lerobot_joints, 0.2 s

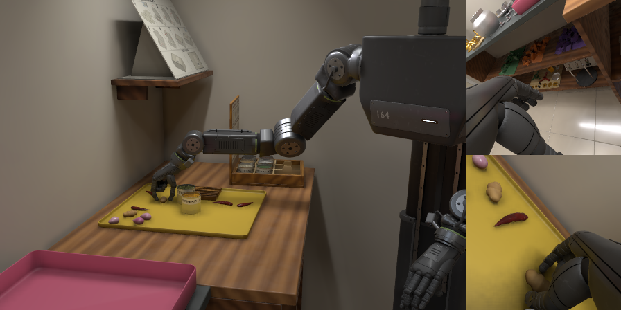R joints -9 39 39 71 35 -54 1, 347 -680 18, 0 0 -100, 74 -67 0, 17, tips 13 19 104, 13 61 106, 6 37 62, -8 34 56, -18 33 50. L joints -7 53 -58 135 -16 -67 68, 268 149 3, 0 0 -100, -98 18 0, 81, tips 13 10 103, 18 -89 104, 3 -90 105, -11 -90 102, -24 -88 86. Torso joints 832. Base. Camera 1141 583 521, -63 -74 -24, -76 65 0
{"right_j1.pos": -8.7, "right_j2.pos": 39.1, "right_j3.pos": 38.8, "right_j4.pos": 71.3, "right_j5.pos": 35.2, "right_j6.pos": -53.6, "right_j7.pos": 0.8, "right_grip.pos": 22, "right_thumb_x.pos": 12.9, "right_thumb_y.pos": 18.8, "right_thumb_z.pos": 104.4, "right_index_x.pos": 13.0, "right_index_y.pos": 60.6, "right_index_z.pos": 105.5, "right_middle_x.pos": 5.6, "right_middle_y.pos": 36.9, "right_middle_z.pos": 62.5, "right_ring_x.pos": -7.9, "right_ring_y.pos": 33.9, "right_ring_z.pos": 55.5, "right_little_x.pos": -18.3, "right_little_y.pos": 33.3, "right_little_z.pos": 50.0, "left_j1.pos": -6.8, "left_j2.pos": 53.5, "left_j3.pos": -58.5, "left_j4.pos": 134.8, "left_j5.pos": -15.8, "left_j6.pos": -66.6, "left_j7.pos": 67.7, "left_grip.pos": 100, "left_thumb_x.pos": 12.6, "left_thumb_y.pos": 10.3, "left_thumb_z.pos": 103.3, "left_index_x.pos": 17.7, "left_index_y.pos": -89.0, "left_index_z.pos": 104.3, "left_middle_x.pos": 3.3, "left_middle_y.pos": -89.5, "left_middle_z.pos": 105.3, "left_ring_x.pos": -10.6, "left_ring_y.pos": -90.1, "left_ring_z.pos": 102.1, "left_little_x.pos": -23.7, "left_little_y.pos": -87.9, "left_little_z.pos": 85.7, "t1.pos": 832.3, "forward.pos": 0.0, "left.pos": 0.0, "turn_left.pos": 0.0}

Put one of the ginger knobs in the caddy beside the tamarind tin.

{"right_j1.pos": -8.7, "right_j2.pos": 39.1, "right_j3.pos": 38.8, "right_j4.pos": 71.3, "right_j5.pos": 35.3, "right_j6.pos": -53.6, "right_j7.pos": 0.8, "right_grip.pos": 14, "right_thumb_x.pos": 12.8, "right_thumb_y.pos": 22.4, "right_thumb_z.pos": 104.4, "right_index_x.pos": 13.0, "right_index_y.pos": 55.8, "right_index_z.pos": 105.5, "right_middle_x.pos": 5.6, "right_middle_y.pos": 36.9, "right_middle_z.pos": 62.6, "right_ring_x.pos": -7.9, "right_ring_y.pos": 34.0, "right_ring_z.pos": 55.6, "right_little_x.pos": -18.2, "right_little_y.pos": 33.3, "right_little_z.pos": 50.1, "left_j1.pos": -6.8, "left_j2.pos": 53.5, "left_j3.pos": -58.5, "left_j4.pos": 134.8, "left_j5.pos": -15.8, "left_j6.pos": -66.6, "left_j7.pos": 67.7, "left_grip.pos": 100, "left_thumb_x.pos": 12.6, "left_thumb_y.pos": 10.3, "left_thumb_z.pos": 103.3, "left_index_x.pos": 17.8, "left_index_y.pos": -89.0, "left_index_z.pos": 104.3, "left_middle_x.pos": 3.3, "left_middle_y.pos": -89.5, "left_middle_z.pos": 105.3, "left_ring_x.pos": -10.6, "left_ring_y.pos": -90.1, "left_ring_z.pos": 102.1, "left_little_x.pos": -23.7, "left_little_y.pos": -87.9, "left_little_z.pos": 85.7, "t1.pos": 832.2, "forward.pos": 0.0, "left.pos": 0.1, "turn_left.pos": 0.0}
